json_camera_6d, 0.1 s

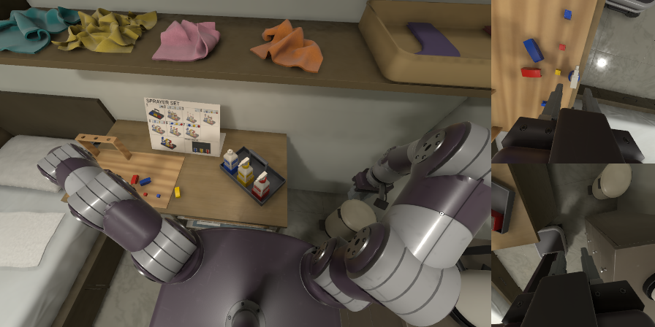R 401 116 674, 0 55 83, 99 9 -6, 31. L -587 129 850, 1 55 83, -6 83 -55, 40. Base. Camera 909, 0 -55 -84
{"right": {"position": [0.401, 0.116, 0.674], "rotation": [0.110, -0.829, 0.549, 0.994, 0.093, -0.058], "gripper": 0.031}, "left": {"position": [-0.587, 0.129, 0.850], "rotation": [0.998, 0.043, -0.046, -0.062, 0.831, -0.553], "gripper": 0.040}, "base": [0.000, 0.000, 0.000]}

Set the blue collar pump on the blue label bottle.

{"right": {"position": [0.401, 0.116, 0.674], "rotation": [0.110, -0.829, 0.549, 0.994, 0.094, -0.057], "gripper": 0.031}, "left": {"position": [-0.592, 0.138, 0.860], "rotation": [0.997, 0.064, -0.049, -0.080, 0.834, -0.546], "gripper": 0.040}, "base": [0.000, 0.000, 0.000]}
